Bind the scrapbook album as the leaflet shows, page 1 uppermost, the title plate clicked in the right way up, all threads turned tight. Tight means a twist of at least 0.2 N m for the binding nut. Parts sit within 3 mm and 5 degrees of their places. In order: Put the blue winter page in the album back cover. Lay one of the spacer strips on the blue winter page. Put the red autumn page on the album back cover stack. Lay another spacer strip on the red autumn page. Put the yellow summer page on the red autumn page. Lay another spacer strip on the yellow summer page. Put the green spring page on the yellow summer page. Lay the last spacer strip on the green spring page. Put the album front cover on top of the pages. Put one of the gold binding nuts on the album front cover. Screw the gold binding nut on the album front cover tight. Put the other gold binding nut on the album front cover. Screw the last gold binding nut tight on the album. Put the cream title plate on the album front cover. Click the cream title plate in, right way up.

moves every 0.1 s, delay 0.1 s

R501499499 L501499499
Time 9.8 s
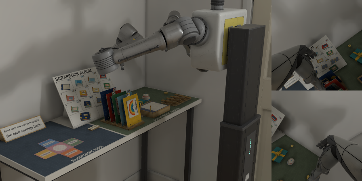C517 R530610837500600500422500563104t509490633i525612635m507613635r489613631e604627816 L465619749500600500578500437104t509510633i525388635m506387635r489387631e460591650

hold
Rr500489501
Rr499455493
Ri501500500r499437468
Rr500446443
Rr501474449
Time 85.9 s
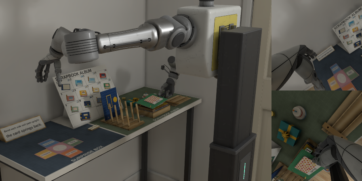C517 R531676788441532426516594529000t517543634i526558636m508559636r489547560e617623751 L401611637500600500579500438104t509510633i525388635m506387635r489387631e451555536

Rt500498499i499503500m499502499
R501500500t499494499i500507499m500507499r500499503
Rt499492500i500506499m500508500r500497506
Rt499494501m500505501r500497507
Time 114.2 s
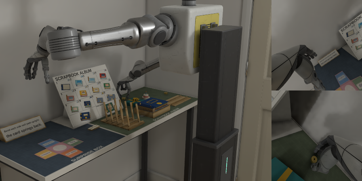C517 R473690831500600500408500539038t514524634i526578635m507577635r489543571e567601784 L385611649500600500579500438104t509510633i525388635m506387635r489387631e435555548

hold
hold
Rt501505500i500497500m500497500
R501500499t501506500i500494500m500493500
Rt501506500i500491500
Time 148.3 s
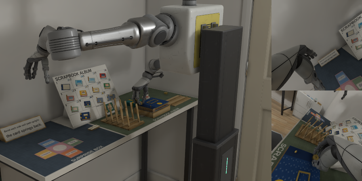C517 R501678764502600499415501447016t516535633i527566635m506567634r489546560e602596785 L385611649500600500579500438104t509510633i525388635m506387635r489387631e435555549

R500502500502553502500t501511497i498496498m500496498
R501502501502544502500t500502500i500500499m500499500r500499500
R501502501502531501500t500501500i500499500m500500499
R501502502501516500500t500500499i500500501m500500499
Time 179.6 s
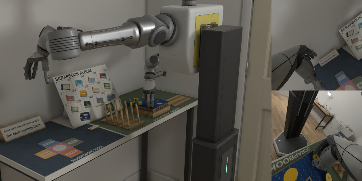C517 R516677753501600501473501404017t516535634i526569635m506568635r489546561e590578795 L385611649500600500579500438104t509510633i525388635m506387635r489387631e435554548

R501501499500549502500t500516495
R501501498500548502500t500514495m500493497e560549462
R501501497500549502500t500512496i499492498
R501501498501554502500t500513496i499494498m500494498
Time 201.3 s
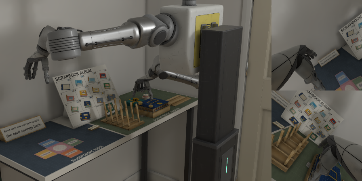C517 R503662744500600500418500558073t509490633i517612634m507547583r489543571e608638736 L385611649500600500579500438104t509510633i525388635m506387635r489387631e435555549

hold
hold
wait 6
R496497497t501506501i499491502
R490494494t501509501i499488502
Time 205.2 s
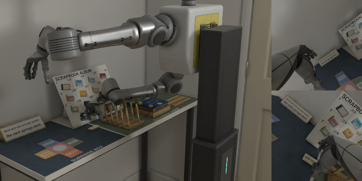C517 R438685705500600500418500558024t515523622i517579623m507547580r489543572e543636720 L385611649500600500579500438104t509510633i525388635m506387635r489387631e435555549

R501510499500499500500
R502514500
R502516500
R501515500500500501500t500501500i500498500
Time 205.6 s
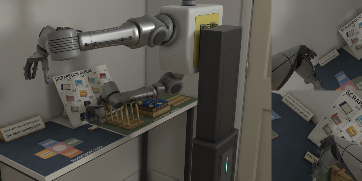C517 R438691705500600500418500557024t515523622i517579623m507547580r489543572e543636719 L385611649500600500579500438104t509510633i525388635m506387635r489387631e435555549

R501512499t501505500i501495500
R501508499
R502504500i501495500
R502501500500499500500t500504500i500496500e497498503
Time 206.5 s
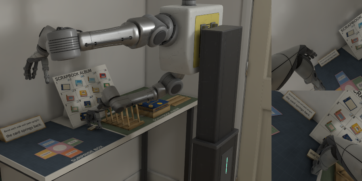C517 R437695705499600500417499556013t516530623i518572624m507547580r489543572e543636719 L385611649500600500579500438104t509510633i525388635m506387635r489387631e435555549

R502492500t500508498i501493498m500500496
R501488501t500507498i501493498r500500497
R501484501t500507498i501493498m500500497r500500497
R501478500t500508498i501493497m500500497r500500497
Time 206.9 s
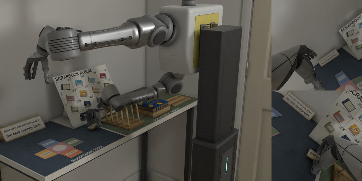C517 R438692705500600500417500556011t517531622i518571623m507547576r489543569e543636720 L385611649500600500579500438104t509510633i525388635m506387635r489387631e435555549

R502472500t500508498m500500497r500500497
R504467502t500508498m500500497r500500497e497498507
R510462508500501500500t500508498i501493498m500500497r500501497e501498512
R516459514e505499514
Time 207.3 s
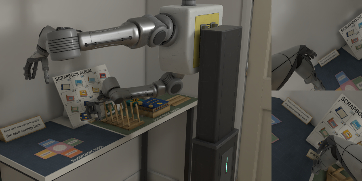C517 R438681705499600500417500556011t517532622i518570623m507547573r489543565e543636721 L385611649500600500579500438104t509510633i525388635m506387635r489387631e435555549

R523457519t500508498m500500497r500501497e510500516
R528457523501501499500e513501518
R533464527501502499500e517501519
R536474531t500507498m500501498r500502499e522499527
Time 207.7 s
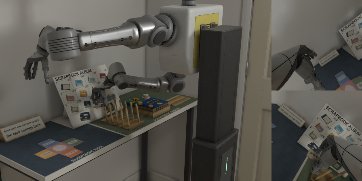C517 R448661714499600501418499558011t517532622i518571623m507547569r489545561e550637731 L385611649500600500579500438104t509510633i525388635m506387635r489387631e435555549

R540486534500501499500e531499531
R543494537500501499500e539500528
R546499538500501499500e544500524
R546500539500502500500e546499522
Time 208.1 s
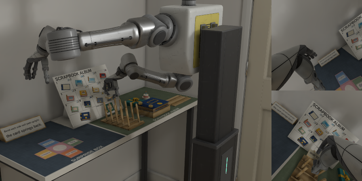C517 R465656729499600500419499559012t517532622i518571623m507548568r489547560e567637743 L385611649500600500579500438104t509510633i525388635m506387635r489387631e435555549

R545500538e547496521
R545499538500501499500e548492520
R545499538500501499500e549489519
R545500538500502500500e550486517
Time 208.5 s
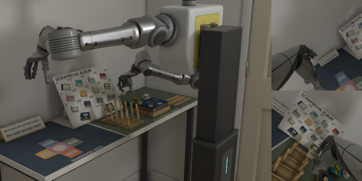C517 R482656743499600500420500560012t517532622i518571623m507548568r489547560e584635749 L385611649500600500579500438104t509510633i525388635m506387635r489387631e435555549

R545500538
R544501538
R543508537500501499500
R541515535501502499500
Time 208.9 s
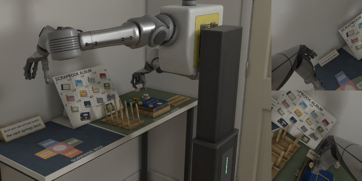C517 R503656761499600500421500562012t517532622i518571623m507548568r489547560e612626756 L385611649500600500579500438104t509510633i525388635m506387635r489387631e435555549

R537523531501502500500
R533528527e536484497
R525527520500501500500
R516523513
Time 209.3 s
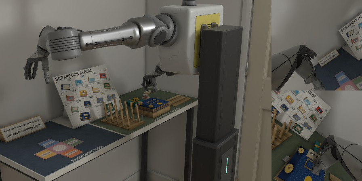C517 R518667774500600500423500563012t517532622i518571623m507548568r489547560e627619755 L385611649500600500579500438104t509510633i525388635m506387635r489387631e435555549

R508519506
R503516501
R501511500
R500507499
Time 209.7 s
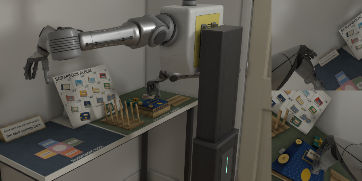C517 R521674777500600500423500564012t517532622i518571623m507548568r489547560e629620753 L385611649500600500579500438104t509510633i525388635m506387635r489387631e435555549

R501504499
hold
R501499500
hold
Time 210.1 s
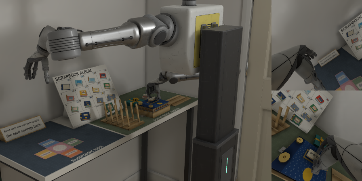C517 R521676777500600500423500564012t517532622i518571623m507548568r489547560e629621752 L385611649500600500579500438104t509510633i525388635m506387635r489387631e435555549

hold
hold
hold
R500499499
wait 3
R501500501499498500500t500507498i501492497m500501500
R501501501498497500500t500507498
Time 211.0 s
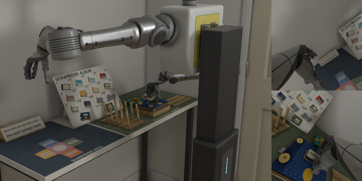C517 R521676776500600500423500563012t517532622i518571623m507548568r489547560e628621752 L385611649500600500579500438104t509510633i525388635m506387635r489387631e435555549

R501504501499497500500t500507498
R501506500t500507498
R501506500t500507498
R502506500t500507498
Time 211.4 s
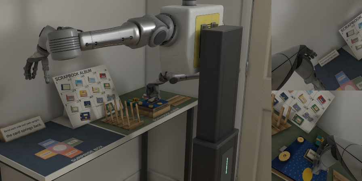C517 R520678777500600499421501561012t517532622i518571623m507549568r489547560e628620753 L385611649500600500579500438104t509510633i525388635m506387635r489387631e435555549

Rt500507498
R501501500t500507498
Rt500507498
Rt500507498
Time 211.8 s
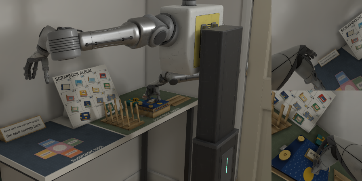C517 R521680777500600499421501561012t517532622i518570623m507549568r489547560e628621752 L385611649500600500579500438104t509510633i525388635m506387635r489387631e435555549

Rt500507499
Rt500507499
Rt500508498
Rt500506498i501495498
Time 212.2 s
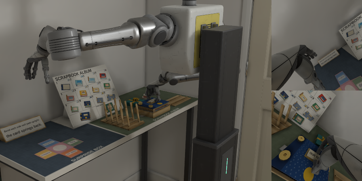C517 R521680777500600499421501561013t516531622i518571623m507549568r489547560e628621752 L385611649500600500579500438104t509510633i525388635m506387635r489387631e435555549

Rt500502499i500498499
Rt500499500i500501500
hold
Rt500499500i500501500
Rt500499500i500501500
Rt500498500i500502500
Rt500498500i500503500
Ri499503500
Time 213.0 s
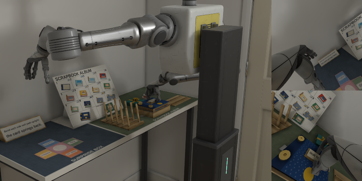C517 R521680777500600499421501561016t516529622i518572622m507549568r489547560e628621752 L385611649500600500579500438104t509510633i525388635m506387635r489387631e435555549

hold
Rt500499500i500500501m500499504r500499503
Ri500499501m500499506r500498505
Rm500499506r500498505
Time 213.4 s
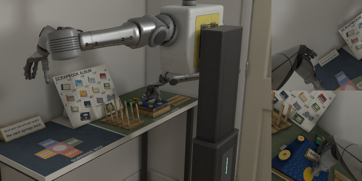C517 R521680777500600499421501561018t516528622i517575623m507548568r489546561e628621752 L385611649500600500579500438104t509510633i525388635m506387635r489387631e435555549

R501499499m500499506r500499505
R501495499m500499505r500499505
R500491499501500500500t500502500i500499500m500500506r500499505
R500491500t501505500i501495500
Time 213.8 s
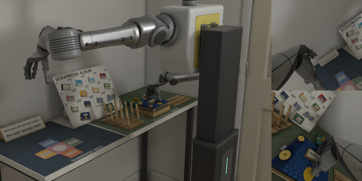C517 R521679777500600499421501561017t516527622i517574624m507547577r489544569e628620753 L385611649500600500579500438104t509510633i525388635m506387635r489387631e435555549

R501493500501500501500
Rt501505500i501495500
Rt501505500i500495500
Rt501505500i500495500
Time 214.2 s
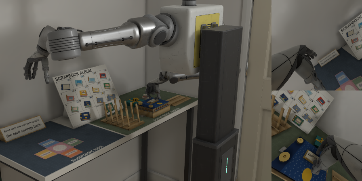C517 R520676777500600500421500561010t517532622i518569624m507547580r489543571e629620753 L385611649500600500579500438104t509510633i525388635m506387635r489387631e435555549

Rt501505500i500495500
Rt501505500i501495500
Rt500503499i500497499
Rt501513496i502487494m500500497r500500498
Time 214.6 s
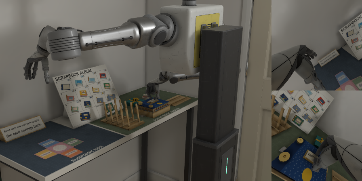C517 R520676777500600500421500561000t518539622i519563624m507547580r489543571e629620753 L385611649500600500579500438104t509510633i525388635m506387635r489387631e435555549

R501500499t500501500i500499500m500500499r500500501
R501504499t501509497i502491496m500500499r500500499
R501508500t499496502i499503503m500500502r500500501
R501510500i499503502
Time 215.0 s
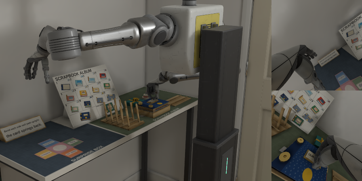C517 R520677776500600500421500561000t519543621i520558622m507547579r489543571e629620752 L385611649500600500579500438104t509510633i525388635m506387635r489387631e435555549

R501510500r500500501
R502512499
R502515499t499496502i498506503
R502518500i499504503
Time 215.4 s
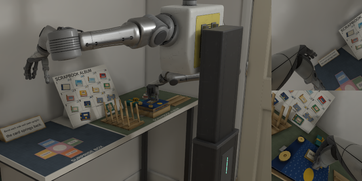C517 R520679777499600501421499561000t519543620i520557621m507547580r489543571e628621751 L385611648500600500579500438104t509510633i525388635m506387635r489387631e435555549

R502520499t500503501i500499501m500500498r500500498
Rt501511498i502491497m500500497r500500497
Rt502521493i504482491m500500496r500500497
Rt503526489i505479486m500500497r500500497
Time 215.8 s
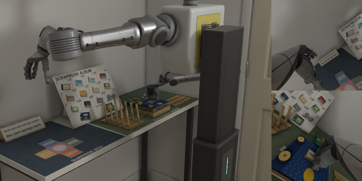C517 R520679777498600500420499561000t519542618i521556619m507547578r489543570e628621751 L385611648500600500579500438104t509510633i525388635m506387635r489387631e435555549

Rt503526490i504480487m500500497r500500497
R502517500t502526490m500500497r500500497
R502513500t502526491i504481488m500500497r500500497
R502508500t502526490m500500497r500501497
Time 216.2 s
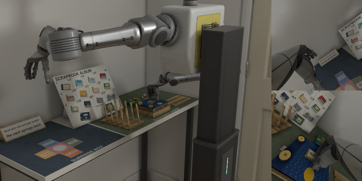C517 R520680777499600500420499560000t519543617i521553619m507547574r489543566e628621751 L385611648500600500579500438104t509510633i525388635m506387635r489387631e435555549

R502499500t502525491i504482488m500500497r500501497e500498502
R502488500t502523490i504483488
R504475504t500512496i502492494m500500501r500499501
R509466509t497491501i498511501m500501504r500499506
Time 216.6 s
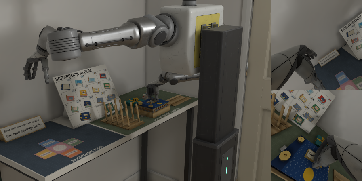C517 R520676777500600500421500561000t519545619i520554621m507547571r489544562e629619754 L385611649500600500579500438104t509510633i525388635m506387635r489387631e435555549

R515462516t496477503i497525503m500500505
R518460522t496476503i497525503m500500503r500500506
R515467520m500500502r500500504
R511477514t499493500i499506500m499500505
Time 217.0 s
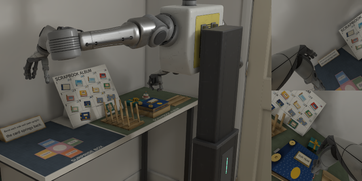C517 R526660784499600500421499561022t515524622i517578623m507547575r489543569e636607762 L385611649500600500579500438104t509510633i525388635m506387635r489387631e435555549

R506488507
R503496502
Rm500500501
hold
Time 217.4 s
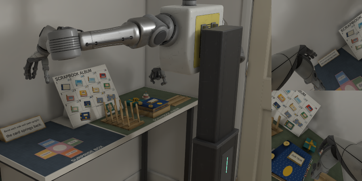C517 R528656787500600500421500561028t515520622i517581623m506547580r489543571e637603763 L385611649500600500579500438104t509510633i525388635m506387635r489387631e435555549

hold
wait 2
R501501500
hold
hold
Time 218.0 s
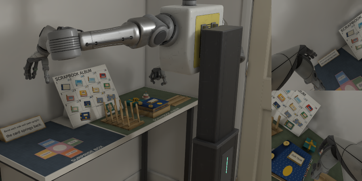C517 R528656787500600500421500561028t515520622i517581623m506547580r489543571e637604763 L385611649500600500579500438104t509510633i525388635m506387635r489387631e435555549

hold
hold
hold
hold
